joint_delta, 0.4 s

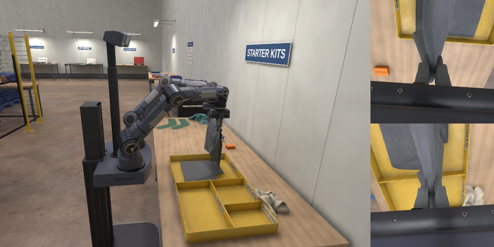R joints -16 45 8 54 -24 89 -66, 579 -100 1151, 0 0 -100, 100 -1 0, 8. L joints -16 46 9 53 -25 90 -66, 579 88 1151, 0 0 -100, -100 0 0, 8. Torso joints 581. Base. Camera 165 -1358 1594, 16 94 -30, 99 -16 2

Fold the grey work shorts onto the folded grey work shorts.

R500500500499499501499497 L499500500499499501500498 B500500500
